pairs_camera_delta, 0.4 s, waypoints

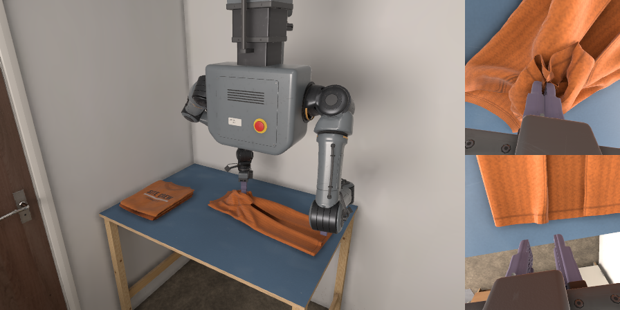R 400 324 1347, 1 93 37, 55 -31 78, 30. L 62 190 1666, 1 93 37, -14 36 -92, 4. Base. Camera 892, -1 -93 -37

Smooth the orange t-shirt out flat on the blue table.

R: position x=+0 y=+0 z=+0 | L: position x=+13 y=+13 z=+14 rotation rx=-0.2 ry=-4.0 rz=-1.5 grip=-4 | base forward=+0 left=+0 turn_left=+0.0
